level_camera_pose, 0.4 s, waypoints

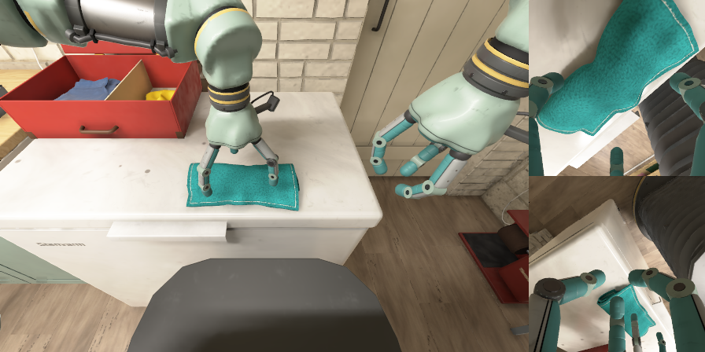R 201 252 228, -14 99 9, -86 -8 -50, 31, tips 0 -23 147, 20 12 146, -20 12 147. L -52 329 306, -1 100 -2, 95 0 -31, 127, tips 0 72 147, 62 -36 147, -62 -36 147. Base. Head 0 48. Camera 401, 0 75 67, 100 0 0
R550563307486599509414492450031t500500500i500500500m500500500 L487582327499600498595500469127t500500500i500500500m500500500 B500500500 E500500

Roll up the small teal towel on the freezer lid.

R547564310486599506418492443033t500498500i501501500m499500500 L484580328500600495600500499115t500495500i494503500m507504500
